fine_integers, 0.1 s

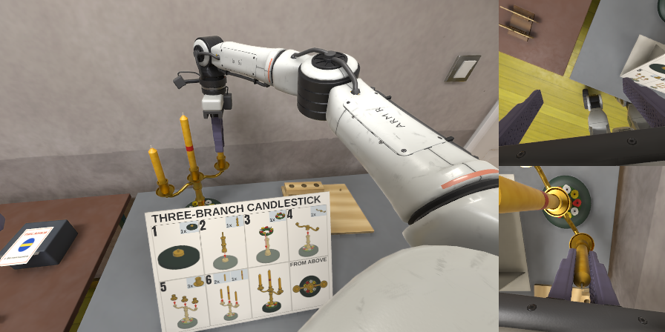R 628 -318 262, 1 0 -100, 80 -61 1, 19. L 468 171 384, 0 0 -100, 0 -100 0, 128. Base. Head -38 37. Camera 136 -52 596, 63 -49 -60, -61 -79 0
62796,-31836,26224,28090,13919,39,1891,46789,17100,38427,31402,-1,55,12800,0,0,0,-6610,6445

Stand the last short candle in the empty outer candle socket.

62804,-31843,25325,28160,13954,-21,3591,47002,17010,38373,31413,1,14,12800,7,-3,1,-6584,6441
